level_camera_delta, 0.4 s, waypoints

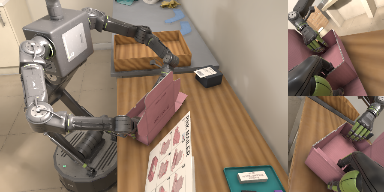R -61 827 753, 5 99 9, 44 -10 89, 4, tips 17 34 127, 23 54 123, 2 51 119, -13 56 121, -28 60 109. L 49 807 964, -1 99 -12, 54 11 83, 18, tips 15 -30 124, 21 -63 125, 4 -63 125, -13 -64 122, -28 -66 109. Base. Camera 1639, -2 62 78, 100 3 0

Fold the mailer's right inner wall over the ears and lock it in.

R500501500501500499496t499517496i498489495m503493495r500501500l499500501 L497495502500500500501t500500500i500500500m500500500r500500500 B500500500
